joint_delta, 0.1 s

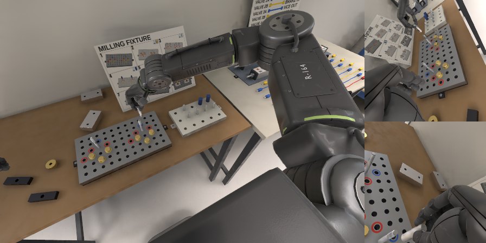R joints 102 38 -113 106 69 -41 43, 542 -67 158, 1 1 -100, 79 61 1, 3, tips 13 31 104, 20 48 105, 4 45 105, -8 35 48, -18 34 43. L joints 104 87 -103 110 118 -64 -49, 429 338 210, 0 0 -100, -42 91 0, 81, tips 13 10 103, 18 -89 104, 3 -90 105, -11 -90 102, -24 -88 86. Torso joints 770. Base. Camera 121 -33 582, 54 -28 -79, -45 -89 0

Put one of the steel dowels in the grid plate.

R480374527470450473599497t501512495i498492497m500495498r500500501l500500500 L500501500500501500499500 B500500500
